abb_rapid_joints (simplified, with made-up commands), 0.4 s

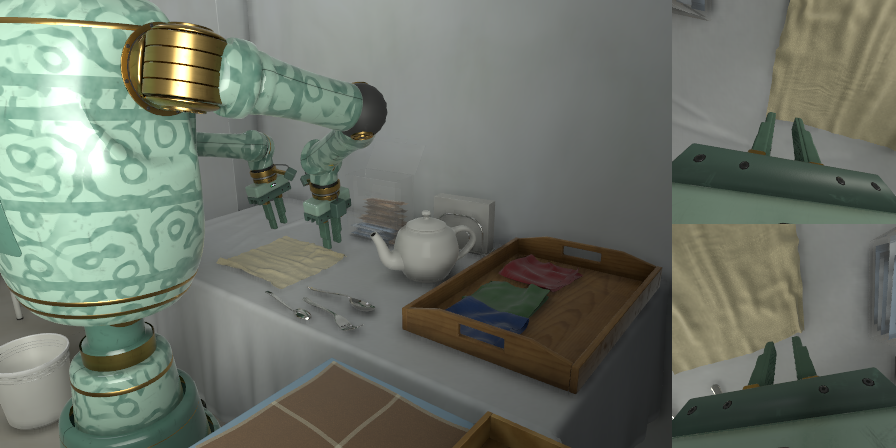R joints 82 11 -110 74 91 -67 0, 523 -31 58, 17 8 -98, 98 0 17, 24. L joints 57 32 -68 82 79 -88 -18, 539 184 60, 18 -8 -98, -98 -1 -18, 24. Torso joints 346. Base. Camera -332 -884 495, 68 66 -31, 69 -72 -5
T_ROB_R: MoveAbsJ [82.4,11.1,-110.1,74.1,91.2,-66.9,-0.1], v10, fine, tool0;
T_ROB_R: g_MoveTo 23.7;
T_ROB_L: MoveAbsJ [57.2,32.3,-68.3,82.4,79.2,-87.8,-17.9], v10, fine, tool0;
T_ROB_L: g_MoveTo 24.4;
Set_torso [346.2];
Set_base [0.0,0.0,0.0];

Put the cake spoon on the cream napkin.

T_ROB_R: MoveAbsJ [86.9,20.4,-113.3,97.8,85.3,-70.6,16.4], v300, fine, tool0;
T_ROB_L: MoveAbsJ [55.2,41.6,-68.4,97.9,81.0,-91.2,-10.5], v200, fine, tool0;
T_ROB_L: g_MoveTo 28.4;
